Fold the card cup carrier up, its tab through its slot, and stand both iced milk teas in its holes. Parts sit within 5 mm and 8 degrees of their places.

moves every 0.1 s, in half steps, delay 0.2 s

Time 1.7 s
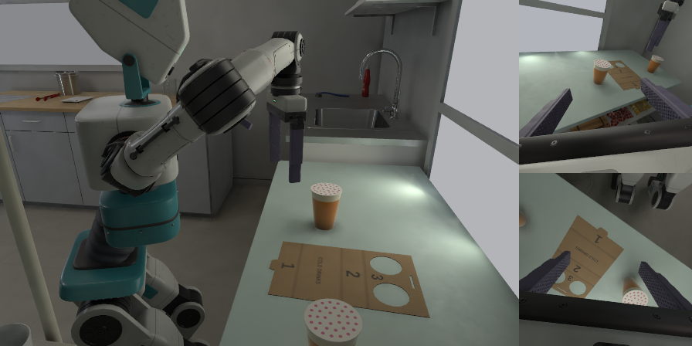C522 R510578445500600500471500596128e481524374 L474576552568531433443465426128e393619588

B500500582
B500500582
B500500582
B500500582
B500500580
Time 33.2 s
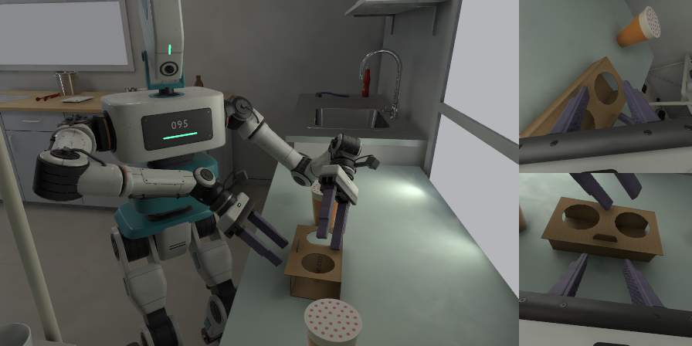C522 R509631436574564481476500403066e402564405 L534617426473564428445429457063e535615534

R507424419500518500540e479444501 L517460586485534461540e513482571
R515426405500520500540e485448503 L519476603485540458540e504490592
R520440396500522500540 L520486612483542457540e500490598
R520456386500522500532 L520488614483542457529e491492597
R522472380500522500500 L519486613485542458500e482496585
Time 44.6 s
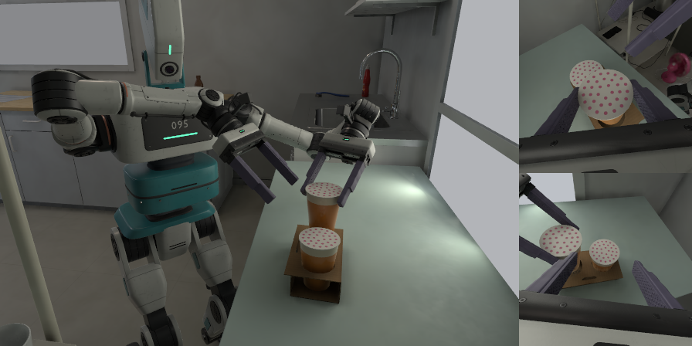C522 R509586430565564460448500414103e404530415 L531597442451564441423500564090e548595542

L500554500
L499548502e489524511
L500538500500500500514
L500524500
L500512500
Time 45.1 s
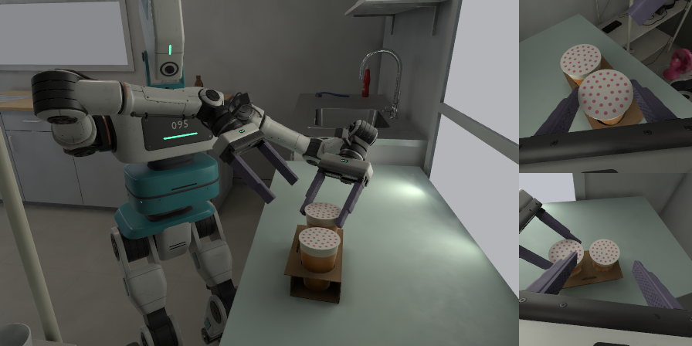C522 R509586430565564460448500414103e404530415 L531611442451564441423500564090e545601546

hold
hold
hold
hold
hold
hold
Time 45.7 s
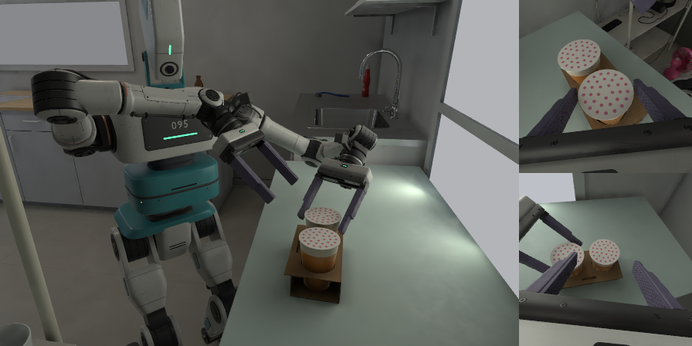C522 R509586430566564460448500414103e404530415 L531614442451564441423500564104e544602547

L505492506
L513480515
L524464528
L530452536
L535442543
L537436544
L534436541
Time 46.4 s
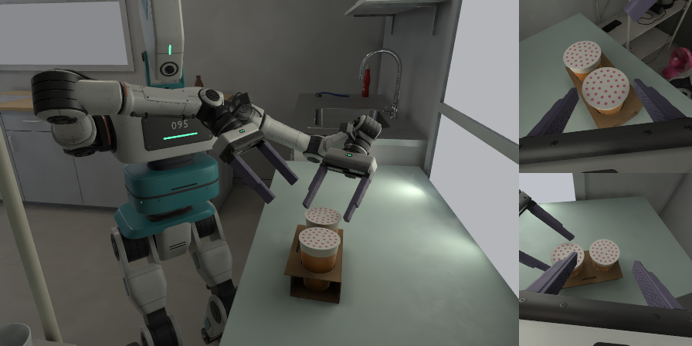C522 R509586431566564460448500414103e404530415 L536607448451564441423500564104e546598550

L530440536
L523454526
L515470517
hold
L502498501
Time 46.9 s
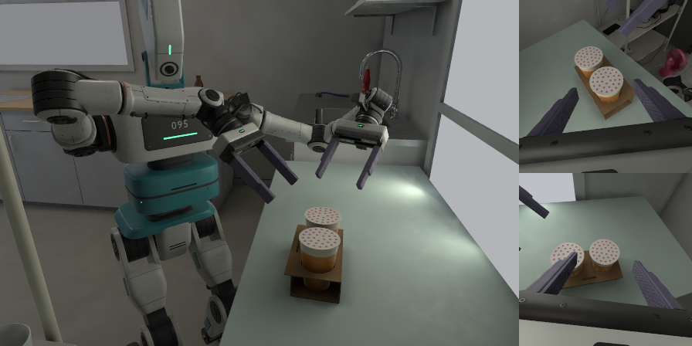C522 R509586431566564460448500414103e404530415 L545591458451564441423500564104e549590552

L500500500
hold
hold
hold
hold
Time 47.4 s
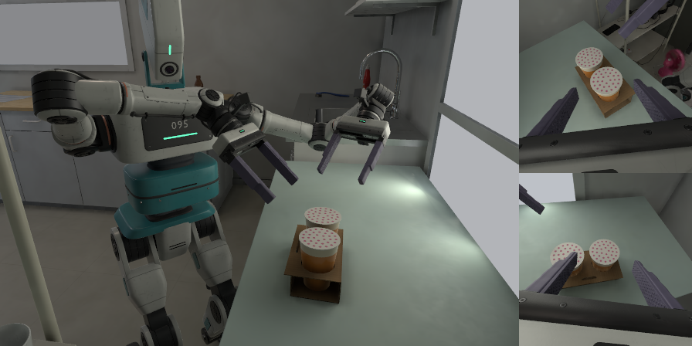C522 R509586430566564460448500414103e404530415 L546589459451564441423500564104e550589552

hold
hold
hold
hold
hold
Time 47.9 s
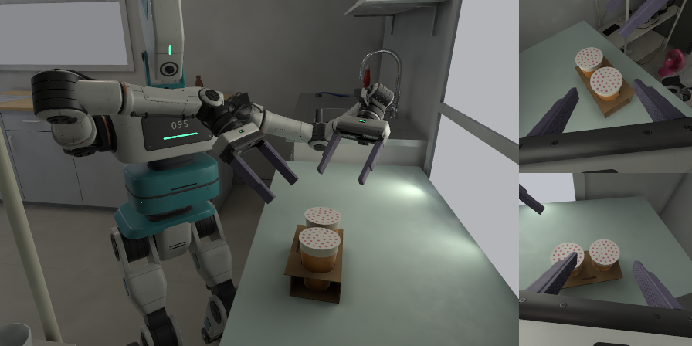C522 R509586430566564460448500414103e404530415 L545589459451564441423500564104e550589552

done
